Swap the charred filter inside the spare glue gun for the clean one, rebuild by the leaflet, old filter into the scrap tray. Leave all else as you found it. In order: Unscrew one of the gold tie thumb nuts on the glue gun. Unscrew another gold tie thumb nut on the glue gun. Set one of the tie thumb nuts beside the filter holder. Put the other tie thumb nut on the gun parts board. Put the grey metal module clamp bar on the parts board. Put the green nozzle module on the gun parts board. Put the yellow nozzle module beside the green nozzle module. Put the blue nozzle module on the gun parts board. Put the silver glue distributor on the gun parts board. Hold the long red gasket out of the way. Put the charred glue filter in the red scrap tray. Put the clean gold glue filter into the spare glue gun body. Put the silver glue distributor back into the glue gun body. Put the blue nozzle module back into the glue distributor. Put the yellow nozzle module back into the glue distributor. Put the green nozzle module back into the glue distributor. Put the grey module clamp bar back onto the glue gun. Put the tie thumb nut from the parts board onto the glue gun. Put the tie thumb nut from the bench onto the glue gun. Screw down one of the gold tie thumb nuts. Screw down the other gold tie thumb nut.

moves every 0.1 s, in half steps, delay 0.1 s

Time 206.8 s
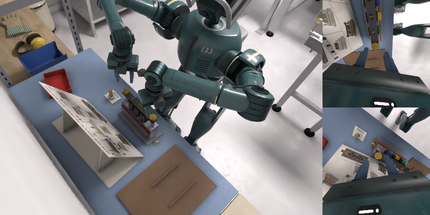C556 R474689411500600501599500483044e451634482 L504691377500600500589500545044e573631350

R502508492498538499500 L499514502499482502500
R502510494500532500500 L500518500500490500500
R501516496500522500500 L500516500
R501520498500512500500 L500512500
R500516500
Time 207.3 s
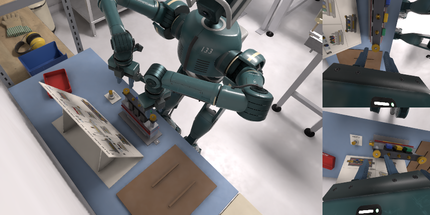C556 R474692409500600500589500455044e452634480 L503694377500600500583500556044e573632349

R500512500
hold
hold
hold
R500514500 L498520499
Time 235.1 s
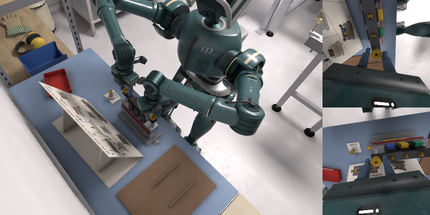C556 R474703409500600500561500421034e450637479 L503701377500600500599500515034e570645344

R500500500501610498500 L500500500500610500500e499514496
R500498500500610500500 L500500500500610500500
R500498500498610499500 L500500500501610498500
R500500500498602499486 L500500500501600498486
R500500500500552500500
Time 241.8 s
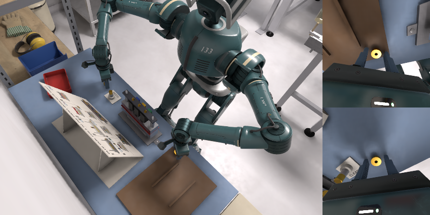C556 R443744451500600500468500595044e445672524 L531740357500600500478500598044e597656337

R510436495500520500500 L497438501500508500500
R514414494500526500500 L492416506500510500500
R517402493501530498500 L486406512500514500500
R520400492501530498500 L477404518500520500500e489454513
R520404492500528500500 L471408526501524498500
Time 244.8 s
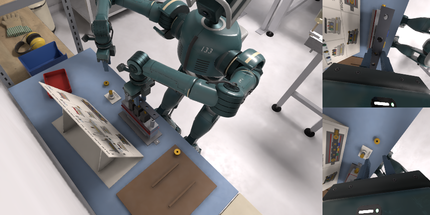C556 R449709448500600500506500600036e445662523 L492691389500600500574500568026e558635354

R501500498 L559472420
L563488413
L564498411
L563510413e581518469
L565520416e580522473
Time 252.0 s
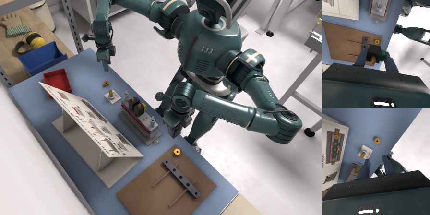C556 R449709448500600500506500600036e445662522 L528696357500600500573500568046e604648339

L564554443e571544502
L564556443e572544506
L562558444e566540511
L559560446
L559564447
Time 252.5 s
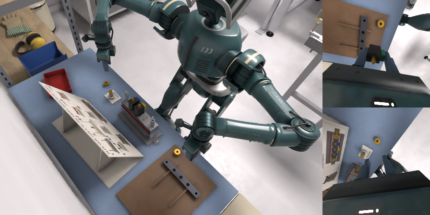C556 R449709448500600500506500600036e445662522 L544710343500600500573500568046e619657340

L556568451500500500500
L550570455
L543568463
L528558478
L512544489500500500500
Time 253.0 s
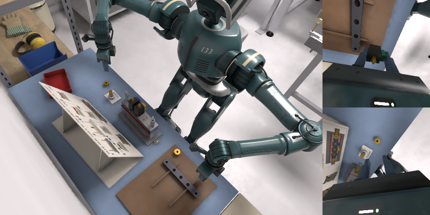C556 R449709448500600500506500600036e445662522 L558729330500600500573500568046e632667344

L503530497
L500518500
L500508500
hold
hold
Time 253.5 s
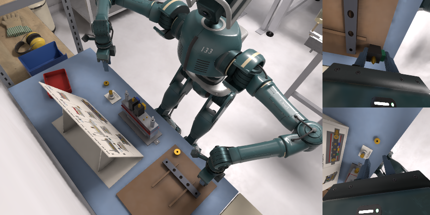C556 R449709448500600500506500600036e445662522 L560737328500600499573501568046e632668344

L500500500500500500500
hold
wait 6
L500500500500500500510
L500500500500500500507
hold
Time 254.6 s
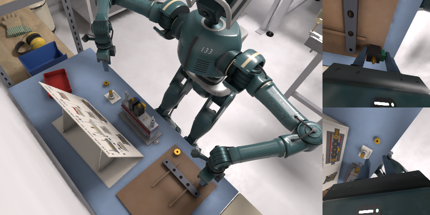C556 R449709448500600500506500600036e445662522 L560737328500600499573501568053e632668345

hold
L500496500500500500509
L497480503
L491458508502500501500
L479436520
L464422533
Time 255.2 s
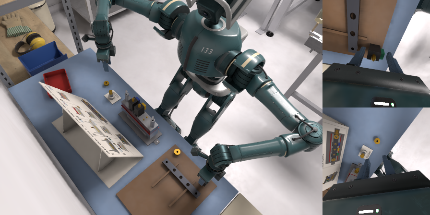C556 R449709448500600500506500600036e445662522 L559732329500600500573500568062e632668345

L453422542
L444428549
L438436556e439460480
L435442559e434456483
L432448560e426456487
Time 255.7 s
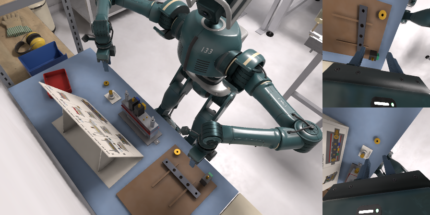C556 R449709448500600500506500600036e445662522 L544710343500600500573500568062e618657340

L429454563
L427458565500500500500
L427462565
L426466567
L426470569e412462514
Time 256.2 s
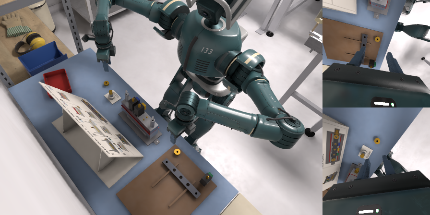C556 R449709448500600500506500600036e445662522 L527699359501600500573500568062e599649339

L426476569e409464521
L423480570e410472526
L423488570e408478531
L423496570
L423508570
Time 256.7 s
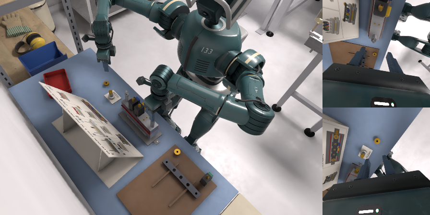C556 R449709448500600500506500600036e445662522 L504693380501600500573499568062e569639347

L429524565
L444546551
L462564534
L482566515
L497558503
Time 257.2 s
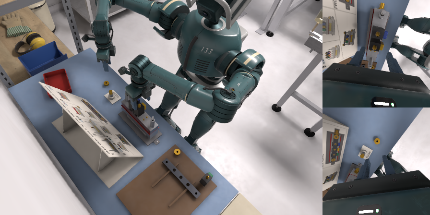C556 R449709448500600500506500600036e445662522 L490702394501600500573499568062e553643354

L501542498
L501528498499500502477
L500514500
L500506500
hold
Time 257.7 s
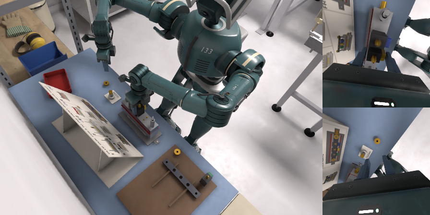C556 R449709448500600500506500600036e445662522 L489712394500600500573500568048e552648353

hold
hold
hold
L500482500500500500504e503486503
L501460498e507476504
L503430497e513466506
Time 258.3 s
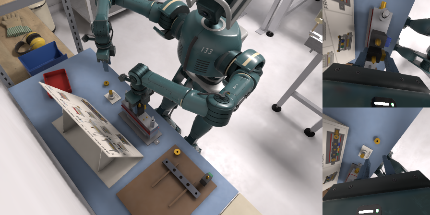C556 R449709448500600500506500600036e445662522 L489710394500600500573500568046e552647353

L511414491e522462503
L524408478e537462495
L539416464e551468485
L558442449e567482473
L570470438e581498463
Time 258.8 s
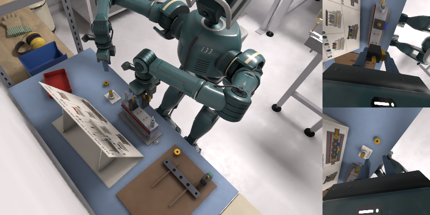C556 R449709448500600500506500600036e445662522 L498687386499600500573500568046e564637350

L574498431501500498500e586512460
L574516431e587522463
L574532433e586530467
L573540437e584534472
L570546438e583538478
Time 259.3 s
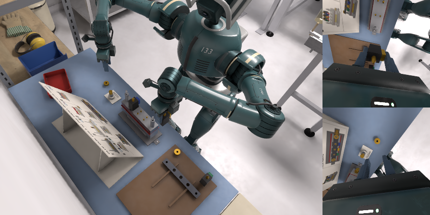C556 R449709448500600500506500600036e445662522 L518693368500600500573500568046e588643341

L568550440e581542484
L566556444e579542490
L564558445e573542496
L561562446e573542500
L559566446e570542505
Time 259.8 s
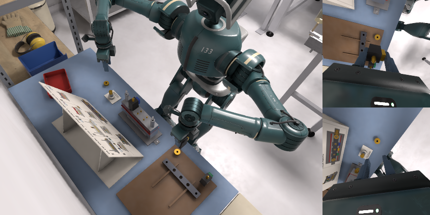C556 R449709448500600500506500600036e445662522 L536708352500600500573500568046e610655338

L556570449e560540509
L555572453e555540511
L549574459e544532512
L541574465
L524562478
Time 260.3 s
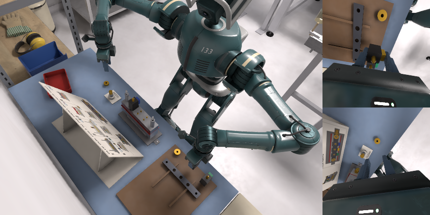C556 R449709448500600500506500600036e445662522 L548727340500600500573500568046e622663340

L511548491
L503532497
L501518498
L500506500
hold
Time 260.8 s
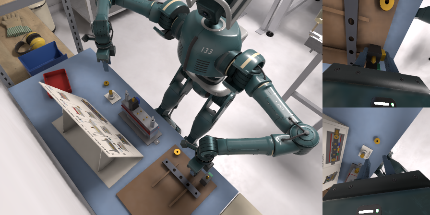C556 R449709448500600500506500600036e445662522 L551736338500600500573500568046e625667341

hold
L500500500
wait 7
L500500500500500500510
L500500500500500500507
hold
hold
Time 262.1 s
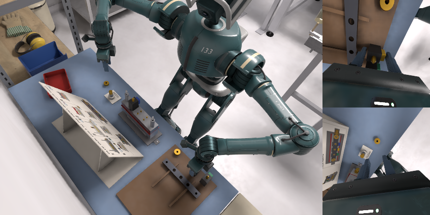C556 R449709448500600500506500600036e445662522 L551736338500600500573500568053e625667341

L500496500500500500509
L499478502
L496456505
L486432512
L474414521
